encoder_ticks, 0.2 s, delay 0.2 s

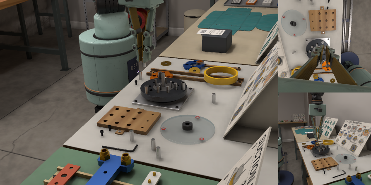R joints 53 25 107 -1 49 49, 450 -555 993, -1 -1 -100, -98 18 1, 10. Torso joints 11. Base. Camera 934 -1604 1413, -39 81 -43, 91 41 -6
2645,2333,3260,2035,2602,2604,10,11,0,0,2048

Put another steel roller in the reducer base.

2631,2380,3304,2045,2508,2594,0,11,0,0,2048
